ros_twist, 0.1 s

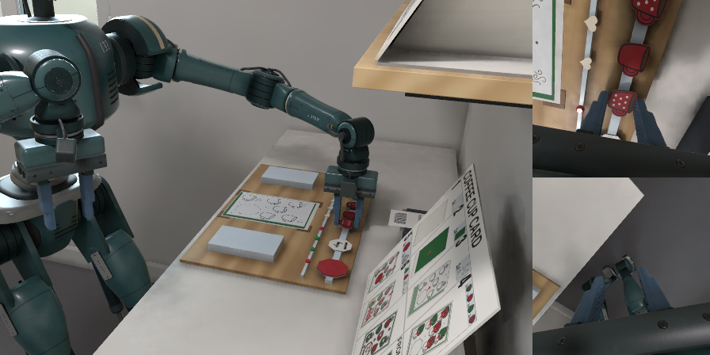R 350 -240 220, -1 0 -100, -34 -94 1, 45. L 571 320 34, 0 0 -100, 96 26 0, 35. Base. Camera 952 -687 588, -47 79 -39, 85 52 3

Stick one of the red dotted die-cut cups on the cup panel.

right_twist: {linear: {x: 0.000, y: 0.000, z: 0.000}, angular: {x: 0.00, y: 0.00, z: 0.00}}
right_gripper: {position: 0.045}
left_twist: {linear: {x: -0.102, y: 0.025, z: 0.052}, angular: {x: 0.00, y: -0.01, z: 0.13}}
left_gripper: {position: 0.030}
cmd_vel: {linear: {x: 0.000, y: 0.000}, angular: {z: 0.00}}
